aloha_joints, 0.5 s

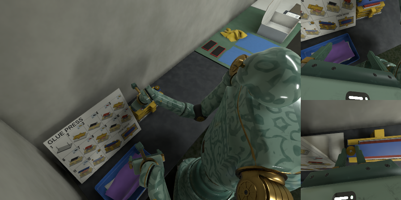R joints 24 -10 -5 99 122 111 -13, 540 -204 113, 46 -20 -86, -39 -92 1, 27. L joints 27 36 -28 130 91 -103 24, 400 109 213, 27 -57 -78, -90 -44 1, 110. Torso joints 383. Base. Camera 315 383 992, 13 -59 -80, -98 -21 0
[0.480, 0.620, -0.480, 2.274, 1.596, -1.806, 0.410, 1.00, 0.415, -0.171, -0.094, 1.726, 2.129, 1.938, -0.220, 0.25, 0.383, 0.000, 0.000, 0.000]

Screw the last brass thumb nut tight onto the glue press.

[0.478, 0.621, -0.479, 2.275, 1.597, -1.804, 0.409, 1.00, 0.420, -0.177, -0.097, 1.725, 2.108, 1.952, -0.213, 0.15, 0.383, 0.000, 0.000, 0.000]
